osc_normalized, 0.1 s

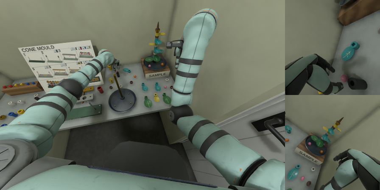R 550 -103 273, 0 0 -100, 100 0 0, 61, tips 13 -11 103, 13 89 104, 5 37 62. L 705 302 49, 4 21 -98, -99 17 0, 18, tips 13 -18 104, 13 -61 105, 5 -36 63. Base. Camera 126 11 572, 55 8 -83, 12 -99 -1

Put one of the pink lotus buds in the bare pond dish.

[0.000, 0.000, 0.000, 0.000, 0.000, 0.000, -0.51, 0.000, 0.000, 0.000, 0.000, 0.000, 0.000, 0.000, 0.000, 0.000, 0.013, 0.009, -0.055, -0.005, 0.007, 0.000, 0.55, 0.000, 0.000, 0.000, 0.000, 0.000, 0.000, 0.000, 0.000, 0.000, 0.000, 0.000, 0.000]
